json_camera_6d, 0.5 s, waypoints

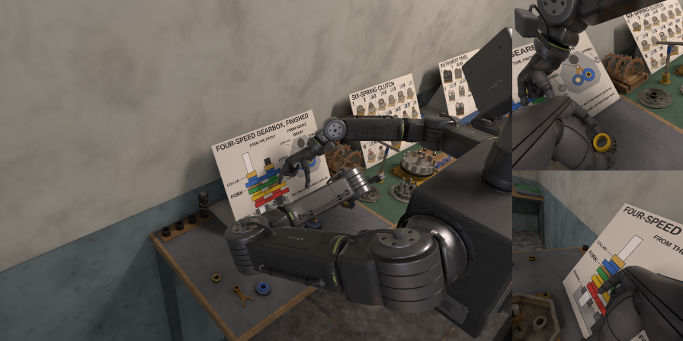R 114 38 1131, -11 98 17, -98 -13 14, 48, tips 13 -2 105, 13 81 105, 6 36 62, -9 34 55, -18 33 50. L 261 89 1066, 36 65 67, 42 53 -73, 16, tips 13 -19 105, 12 -57 105, 6 -38 53, -8 -36 47, -18 -35 43. Base. Camera 825, 3 -82 -57
{"right": {"position": [0.114, 0.038, 1.131], "rotation": [-0.162, 0.155, -0.975, -0.981, -0.134, 0.141], "gripper": 0.048, "thumb": [0.013, -0.002, 0.105], "index": [0.013, 0.081, 0.105], "middle": [0.006, 0.036, 0.062], "ring": [-0.009, 0.034, 0.055], "little": [-0.018, 0.033, 0.050]}, "left": {"position": [0.261, 0.089, 1.066], "rotation": [0.833, -0.548, 0.081, 0.422, 0.532, -0.735], "gripper": 0.016, "thumb": [0.013, -0.019, 0.105], "index": [0.012, -0.057, 0.105], "middle": [0.006, -0.038, 0.053], "ring": [-0.008, -0.036, 0.047], "little": [-0.018, -0.035, 0.043]}, "base": [0.000, 0.000, 0.000]}

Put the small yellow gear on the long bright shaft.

{"right": {"position": [0.114, 0.038, 1.130], "rotation": [-0.162, 0.156, -0.974, -0.981, -0.133, 0.142], "gripper": 0.048, "thumb": [0.013, -0.002, 0.105], "index": [0.013, 0.081, 0.105], "middle": [0.006, 0.037, 0.061], "ring": [-0.009, 0.034, 0.055], "little": [-0.018, 0.033, 0.050]}, "left": {"position": [0.155, 0.085, 0.990], "rotation": [0.813, -0.569, 0.124, 0.471, 0.518, -0.714], "gripper": 0.001, "thumb": [0.014, -0.034, 0.100], "index": [0.014, -0.044, 0.101], "middle": [0.006, -0.038, 0.054], "ring": [-0.008, -0.036, 0.047], "little": [-0.018, -0.035, 0.043]}, "base": [0.000, 0.000, 0.000]}
